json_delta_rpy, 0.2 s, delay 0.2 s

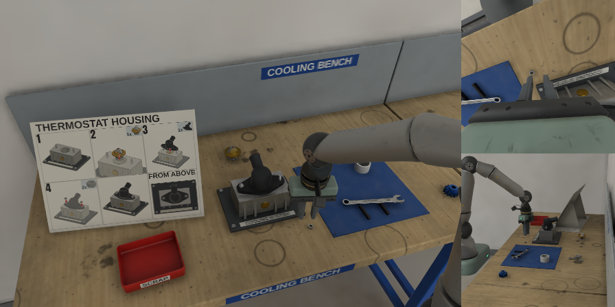R 397 130 910, 0 0 -100, 24 97 0, 21. Camera -142 477 1657, 73 -19 -66, -26 -96 -1

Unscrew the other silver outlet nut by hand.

{"arm": {"position": {"x": 8.5, "y": 30.7, "z": 22.6}, "rotation": {"roll": 0.4, "pitch": 0.1, "yaw": -21.9}}}
